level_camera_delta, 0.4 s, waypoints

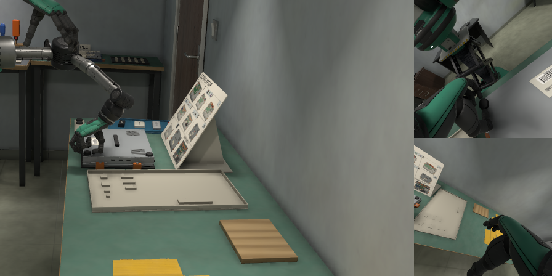R -373 215 1495, 0 100 0, 100 0 -6, 96, tips 15 -12 123, 21 106 124, 4 106 125, -13 107 122, -28 104 102. L -341 617 1854, 0 100 0, 99 0 15, 16, tips 18 -25 107, 18 -68 108, 7 -44 65, -10 -42 58, -22 -41 52. Base. Camera 658, 2 27 96, 100 -8 0

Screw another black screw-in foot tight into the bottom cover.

R500500500 L503500502500390500501t499500500i500500500m500500508r500501506l501501505 B500500500
